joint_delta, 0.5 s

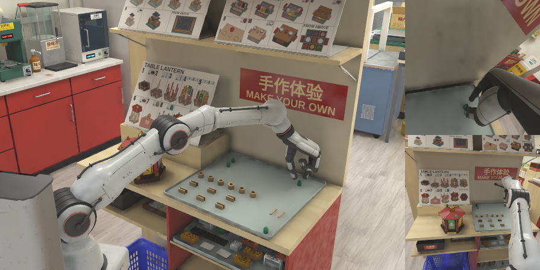R joints 42 58 40 -38 60 22, 667 -608 52, -1 1 -100, 33 -94 -1, 6, tips 21 47 177, 22 86 178, 9 62 105, -14 57 94, -30 56 85. Torso joints 453. Base. Camera -814 -572 831, 90 21 -39, 22 -97 0

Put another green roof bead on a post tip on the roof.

R501502529501465525501t500500500i500500500m500500500r500500500l500500500 B500500500
